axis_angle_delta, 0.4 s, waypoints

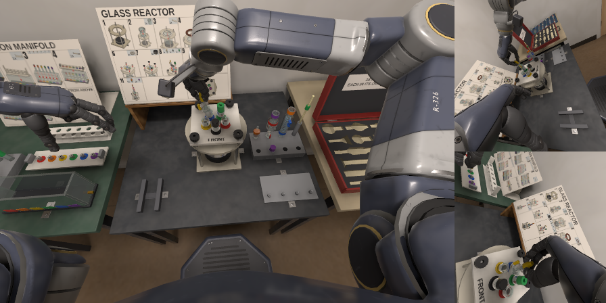R 497 31 278, 16 -21 -96, 77 64 -1, 2, tips 14 37 124, 25 58 126, 6 50 124, -10 43 56, -22 42 51. L 369 297 294, 0 0 -100, -44 90 0, 96, tips 15 11 123, 24 -105 124, 6 -105 125, -10 -40 66, -22 -39 59. Base. Camera 103 -3 608, 53 -5 -84, -8 -100 0

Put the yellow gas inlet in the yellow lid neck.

right position: 0.0 0.4 -1.1; rotation: 0.28 0.01 -0.96 1.6; gripper: 0.0; thumb: 0.3 1.4 -0.5; index: -0.3 -1.4 -0.5; middle: 0.0 -0.2 0.0; ring: 0.0 0.0 0.0; little: 0.0 0.0 0.0
left position: 0.0 -0.1 0.0; thumb: 0.0 0.0 0.0; index: 0.0 0.0 0.1; middle: 0.0 0.0 0.0; ring: 0.0 0.0 -0.1; little: 0.0 0.0 0.0
base: 0.0 0.0 0.0
